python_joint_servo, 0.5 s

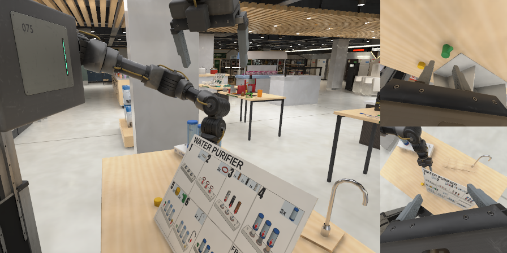R joints 104 34 -68 107 -84 13 -75, 531 -119 487, 21 46 -86, 91 -42 0, 110. L joints 68 24 -91 66 -72 16 0, 503 163 70, -32 -38 -87, 77 -64 0, 45. Torso joints 851. Base. Camera 487 -605 480, -1 97 -26, 100 0 0
right.servo_j([1.813, 0.586, -1.195, 1.869, -1.465, 0.235, -1.306])
right.gripper.move(0.110)
left.servo_j([1.188, 0.423, -1.590, 1.144, -1.264, 0.282, -0.005])
left.gripper.move(0.045)
torso.move(0.851)
base.move(0.000, 0.000, 0.000)

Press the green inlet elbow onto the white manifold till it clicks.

right.servo_j([1.829, 0.581, -1.193, 1.854, -1.474, 0.248, -1.310])
left.servo_j([1.171, 0.412, -1.609, 1.105, -1.237, 0.288, -0.025])
torso.move(0.843)
